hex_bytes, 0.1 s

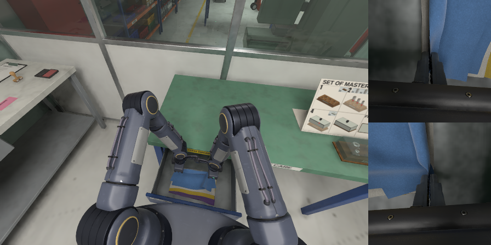R 155 864 347, 2 99 11, 16 -11 98, 2. L -21 865 370, 0 100 0, -17 0 -99, 3. Base. Head 10 50. Camera 1586, 0 77 64, 100 0 0

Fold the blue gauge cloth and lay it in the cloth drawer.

8058098037EB80A7F3FFF7FA8028057FE8027F3FFF800800800800800
